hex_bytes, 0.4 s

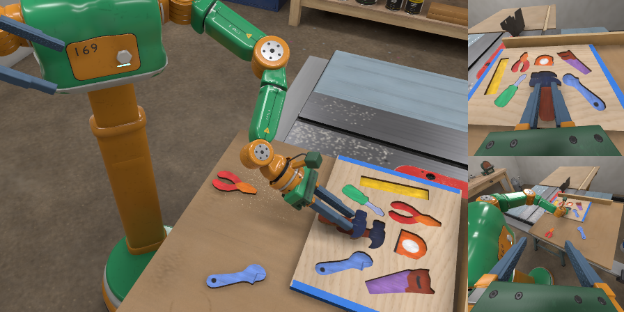R -288 387 590, 80 56 20, 7 24 -97, 80. L 229 703 525, 81 53 -26, -31 0 -95, 20. Camera 768, 0 71 71, 100 0 0

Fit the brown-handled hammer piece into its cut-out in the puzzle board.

8038008048008008000008B77AB9B480C7FF7F9FDF
